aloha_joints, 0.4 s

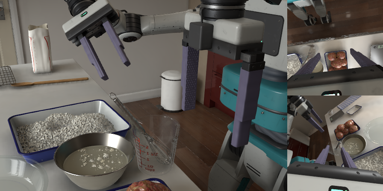R joints 79 30 -52 77 -65 87 -5, 509 -30 1122, -12 78 -62, 78 -31 -55, 50. L joints 115 49 -90 98 109 -106 52, 440 248 1102, 0 0 -100, 0 100 0, 128. Torso joints 358. Camera 740 623 1332, -39 -84 -38, -91 42 0
[2.003, 0.858, -1.574, 1.719, 1.907, -1.844, 0.909, 1.00, 1.383, 0.528, -0.910, 1.352, -1.139, 1.521, -0.087, 0.39, 0.358]

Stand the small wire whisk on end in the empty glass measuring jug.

[2.003, 0.858, -1.574, 1.718, 1.907, -1.844, 0.909, 1.00, 1.459, 0.519, -0.891, 1.285, -1.108, 1.592, -0.076, 0.39, 0.358]
